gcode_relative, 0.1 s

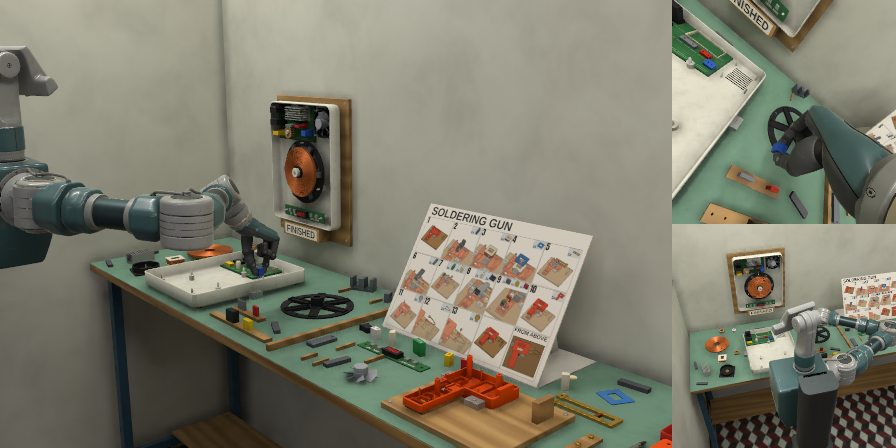R 543 -208 103, 0 0 -100, 100 0 0, 4, tips 15 33 124, 16 57 126, 7 45 63, -10 43 56, -22 42 51. Base. Camera -387 -1692 605, 60 77 -22, 79 -62 -1

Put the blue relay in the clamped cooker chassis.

G91 G1 X12.8 Y20.3 Z0.8 A0.0 B0.0 C0.0 S0.0
